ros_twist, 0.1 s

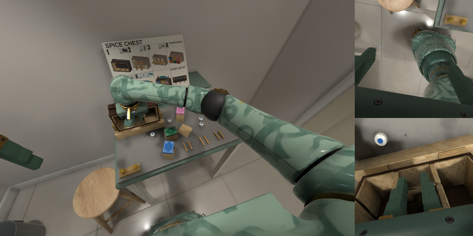R 554 59 927, 24 2 -97, -8 100 0, 20. L 306 275 1126, 0 0 -100, 0 -100 0, 110. Base. Head -16 48. Camera 152 -21 1345, 64 -18 -74, -27 -96 0

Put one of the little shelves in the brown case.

right_twist: {linear: {x: -0.010, y: -0.002, z: -0.004}, angular: {x: 0.00, y: 0.00, z: 0.00}}
right_gripper: {position: 0.020}
left_twist: {linear: {x: 0.000, y: 0.000, z: 0.000}, angular: {x: 0.00, y: 0.00, z: 0.00}}
left_gripper: {position: 0.110}
cmd_vel: {linear: {x: 0.000, y: 0.000}, angular: {z: 0.00}}
head: {pan: 0.00, tilt: 0.00}
